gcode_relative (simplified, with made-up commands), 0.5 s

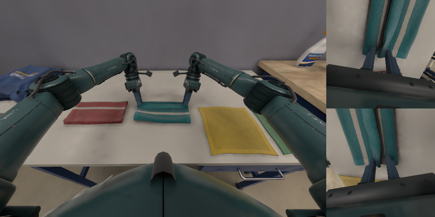R 540 -119 862, -37 19 -91, 93 1 -38, 24. L 546 128 859, -37 -17 -91, -93 0 38, 24. Base. Head 0 46. Camera 110 0 1255, 70 0 -72, 0 -100 0

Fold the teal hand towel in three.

T1 G91 G1 X27.8 Y-1.2 Z7.5 A2.5 B-16.2 C-1.4 S27.9
T2 G91 G1 X27.1 Y1.7 Z7.4 A-2.8 B-16.1 C1.0 S27.9
